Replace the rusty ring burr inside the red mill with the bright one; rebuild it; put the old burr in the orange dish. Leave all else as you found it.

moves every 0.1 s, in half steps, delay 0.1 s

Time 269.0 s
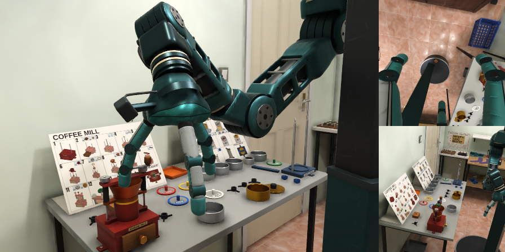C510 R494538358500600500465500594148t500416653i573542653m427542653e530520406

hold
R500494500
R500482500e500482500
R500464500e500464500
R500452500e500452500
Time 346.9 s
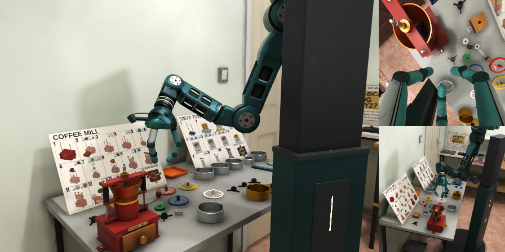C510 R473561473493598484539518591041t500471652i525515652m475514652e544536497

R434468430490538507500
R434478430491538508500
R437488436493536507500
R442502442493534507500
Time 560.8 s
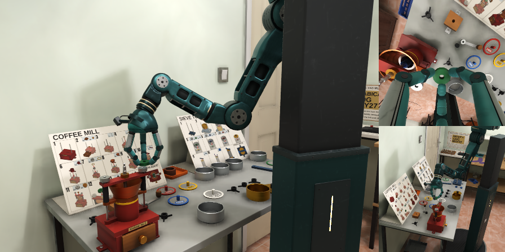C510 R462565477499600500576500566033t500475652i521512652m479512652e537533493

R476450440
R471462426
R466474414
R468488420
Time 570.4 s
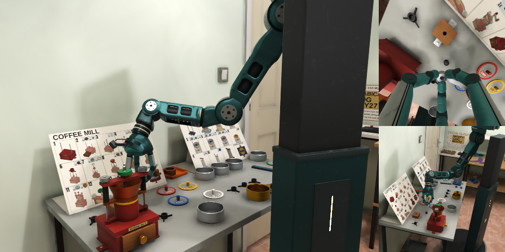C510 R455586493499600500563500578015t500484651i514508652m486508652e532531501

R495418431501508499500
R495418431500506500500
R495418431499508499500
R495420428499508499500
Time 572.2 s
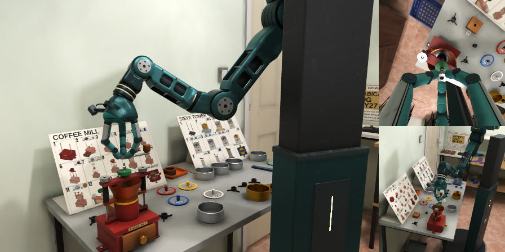C510 R452553452500600500575500566015t500484651i514508652m486508652e522523481

R501520499504496499500
R501524499504496499500
R500522500
R500522500
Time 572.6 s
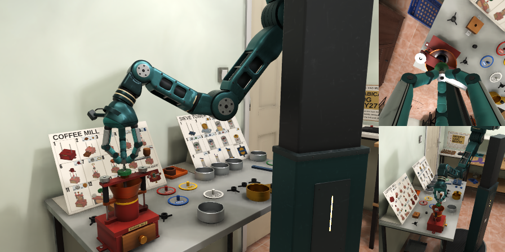C510 R452557452501600502573498568015t500484651i514508652m486508652e523523480

R500520500
R500518500
R500516500
R500510500
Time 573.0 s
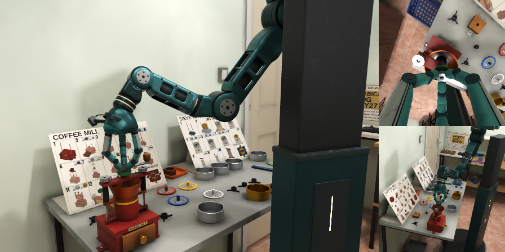C510 R452561452501600502573498568015t500484651i514508652m486508652e524524481

hold
hold
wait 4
Rt500510496i486492493m513493493
R501500501500498500500t500500501i499500500m501500500
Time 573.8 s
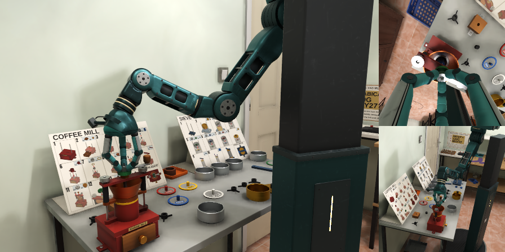C510 R452562452501600502573498568015t500484651i514508652m486508652e524525481

Rt500499500i501500500m499500500
R500502500t500499500i501501500m499501500
Rt500498499i501501499m499501499
R500498500t500498499i502501499m498501499
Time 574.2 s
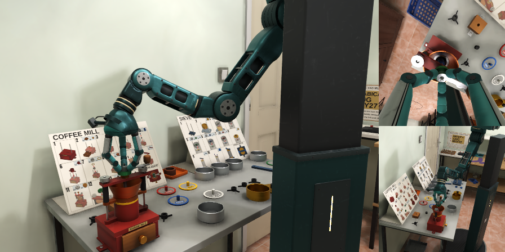C510 R452562452501600502573498569020t500482652i516509653m484509652e524525481

R500484500497500500500t500498499
R501466501496502501500t500499500
R501452507i502501500m498501500
R504448518499500501500t500499501m498501501
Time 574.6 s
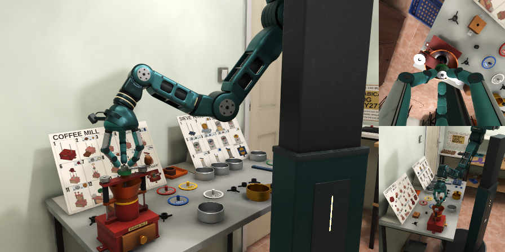C510 R452557452500600500573499568024t500480651i518510652m483510651e524524481

R504462548i501501501
R509486579500498500500t500498501
R511512599
R511532599500498500500
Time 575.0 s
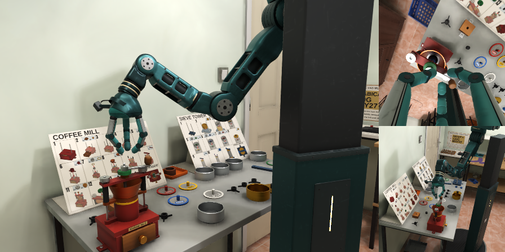C510 R453552463500600500573500569027t500478652i519511653m481511652e523525485

R510562584500498500500
R509586568
R507598557
R507600554
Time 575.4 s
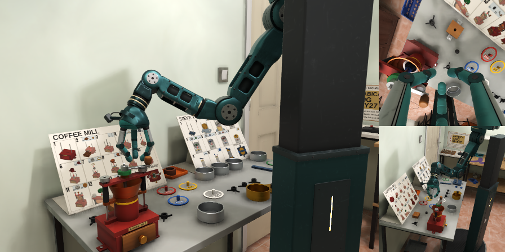C510 R455565480500600500572500569028t500478653i519511653m481511652e530530494

R506602555
R507600554
R507596554
R507586548
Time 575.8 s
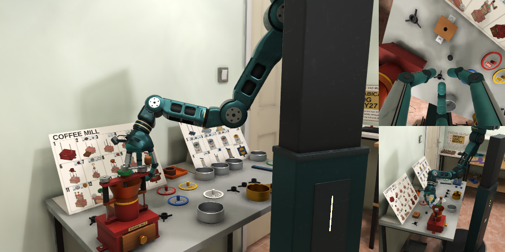C510 R457586491500600500572500569028t500478653i519511653m481511652e535532498

R505566537
R502544523
R500522511
hold
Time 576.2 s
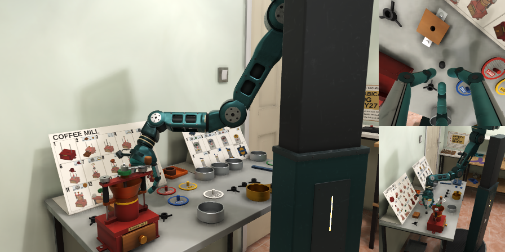C510 R458599498500600500572500569028t500478653i519511653m481511652e536533501

hold
hold
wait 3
R500514500
R500530500
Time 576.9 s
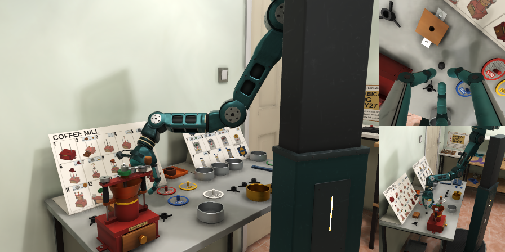C510 R458599498500600500572500569028t500478653i519511653m481511652e535533501

R501542499
R501546499
R501542499
R500534500
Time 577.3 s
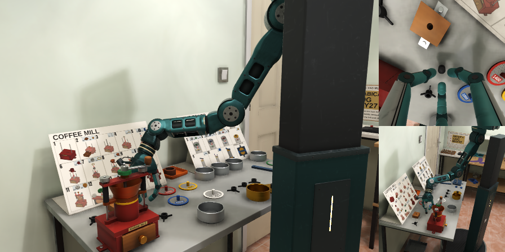C510 R458606498500600500572500569028t500478653i519511653m481511652e534532502

R500526500500500500500
R500520500
R500510500
hold
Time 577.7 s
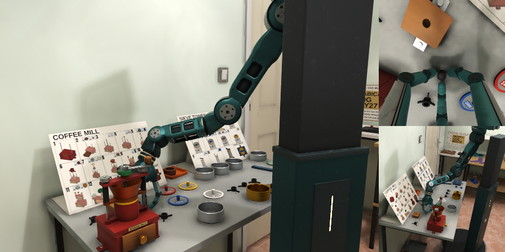C510 R458613498500600500572500569028t500478653i519511653m481511652e531530502

hold
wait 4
Rt500505500i495497500m504497500
Rm508495500
Rt500506500i495497500m504498500
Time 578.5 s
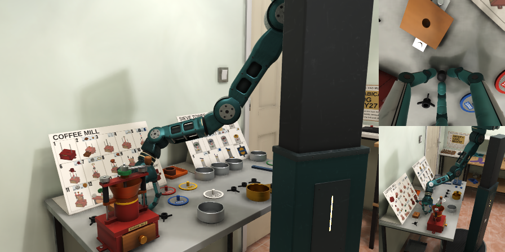C510 R458613498500600500572500569026t500478653i518511653m481511652e531530502

Rt500505500i495497500m504497500
Rt500502499i497498499m503498499
Rt500507497i491495495m510494495
Rt500509495i487493492m513492492
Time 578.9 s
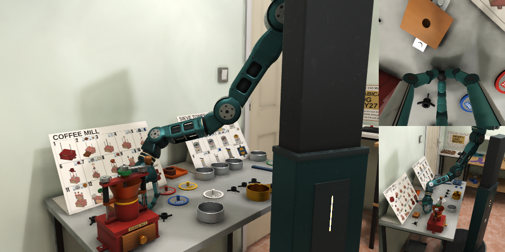C510 R458613498500600500572500569017t500483653i515508654m486508653e531530502

Rm512493493
R500492500i489494494
R500476500
R500460500
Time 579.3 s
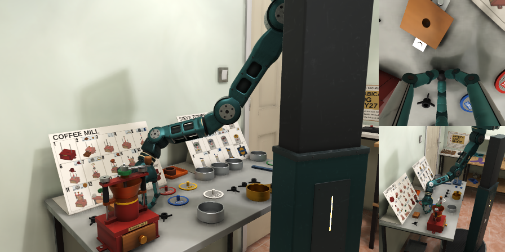C510 R458613498500600500572500569015t500484652i513508652m487508652e531530502

R501448499
R500436492
R498422477
R494412464t500510495i488493493m512493493
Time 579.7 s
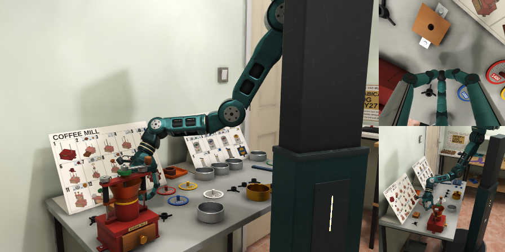C510 R458602498500600500572500569015t500484652i513508652m487508652e535532501

R494404456t500511495i486492492m514492492
R494400450t500513494i484491491m516491491
R493398446
R493398446
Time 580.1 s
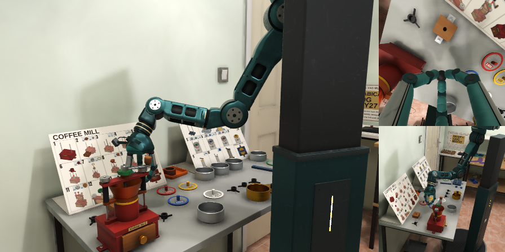C510 R457583489499600500572500569014t500484652i513508652m487507652e535533498

R493400449500502500500t500512494
R493404446
R493408443
R492424439500502497500
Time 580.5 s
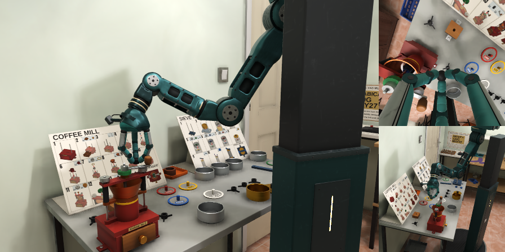C510 R455562478499600500573500569014t500484652i513508652m487507652e530530493

R491450435
R491474426500502500500
R490488416500504500500
R492500422
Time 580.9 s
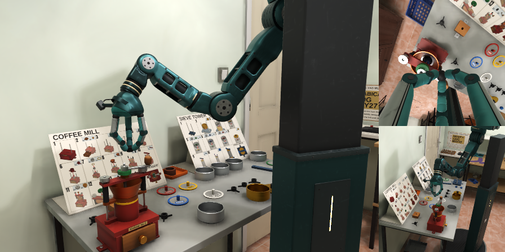C510 R453551464500600500574500568014t500484652i513508652m487507652e523525487

R493512443
R497518470499502501500
hold
R500502500
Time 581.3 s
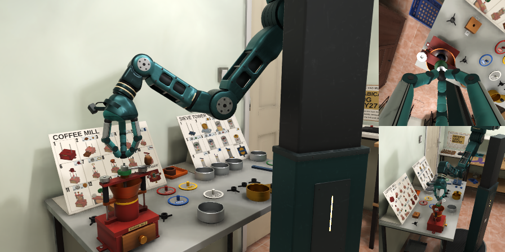C510 R452552452500600500575499566014t500484652i513508652m487507652e522523481

hold
hold
hold
hold
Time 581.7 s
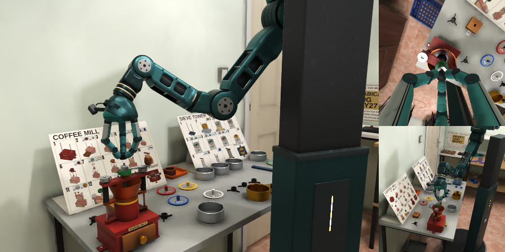C510 R452553452500600500575500566014t500484652i513508652m487507652e522523481

hold
R503508500
R503518500
R503520500
R500514500
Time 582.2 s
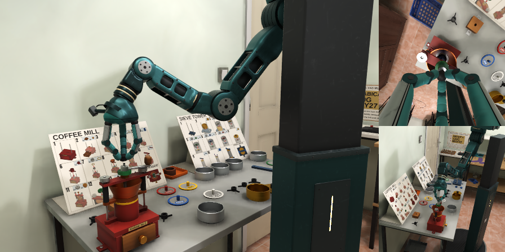C510 R452554452500600500575500566014t500484652i513508652m487507652e523524481

R500510500
R500510500
hold
hold
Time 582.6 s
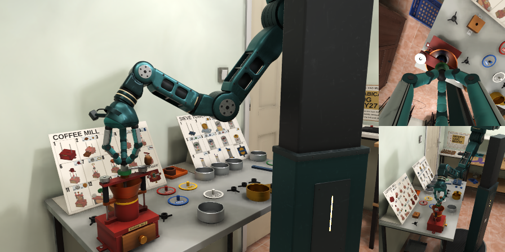C510 R452557452500600500575500566014t500484652i513508652m487507652e524524481

hold
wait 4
Rt500519489i476486484m523486484
R500500500500498500500t500525484i469482476m530482476
Rt500526484i469482475m531481475
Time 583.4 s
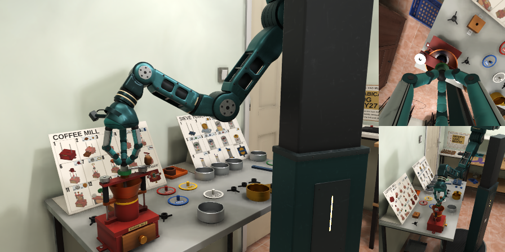C510 R452557452500600500575500566014t500484652i513508652m487507652e524524481

R500500500500500500500m531481475
R500504500m530481475
R500508500m530481475
R501512501
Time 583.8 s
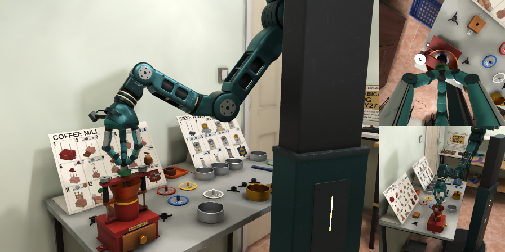C510 R452558452500600500575500566013t500485652i513507652m488507652e524524481

R501514501
R501518501
R501522501
hold
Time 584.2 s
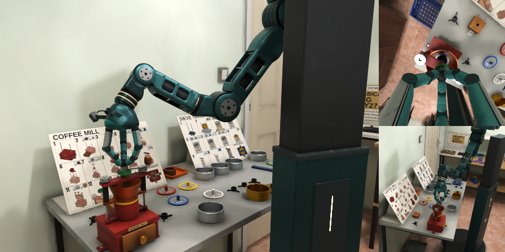C510 R452558452499600500575501566013t500485652i513507652m488507651e524525481

Rm530482477
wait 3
R501524501
R501528501
R501532501
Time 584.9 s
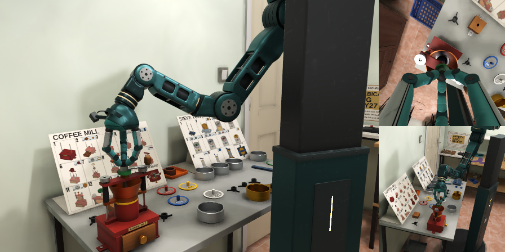C510 R452558452498600499575502566013t500485651i513507651m488507651e524525481

R501534501
hold
R501534501
hold
